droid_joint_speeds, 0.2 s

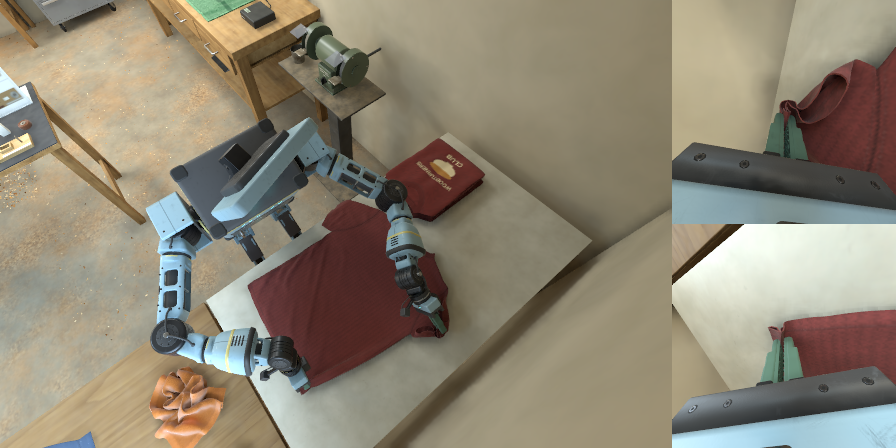R joints 117 34 -96 86 -114 70 -28, 657 -193 29, 41 -3 -91, -91 5 -41, 4. L joints 97 35 -71 72 26 -45 -35, 788 271 53, 85 1 -52, -52 -2 -85, 4. Torso joints 357. Base. Camera 812 -76 1215, -42 23 -88, 58 81 -7

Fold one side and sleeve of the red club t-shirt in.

[0.01, -0.14, -0.08, -0.29, -0.13, -0.24, -0.04, 0.97, 0.02, -0.25, 0.04, -0.48, -0.23, 0.26, 0.08, 0.97, 0.000, 0.000, 0.000, 0.00]
